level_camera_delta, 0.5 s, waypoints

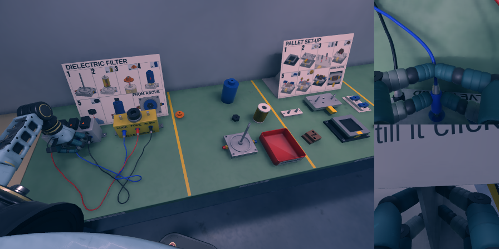R 732 354 -230, 98 2 -21, -19 52 -83, 0, tips 19 -9 130, 19 4 130, -19 7 131, -19 -5 131. L -468 626 357, 16 99 -6, -97 14 -18, 0, tips 19 4 110, 19 -7 110, -19 -12 107, -19 12 108. Base. Camera 663, 0 79 62, 100 0 0

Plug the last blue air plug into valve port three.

R500499500501500499500t500522487i500473481m500466476r500528481 L499500502t500493494i500511491m500507496r500493495 B500500500
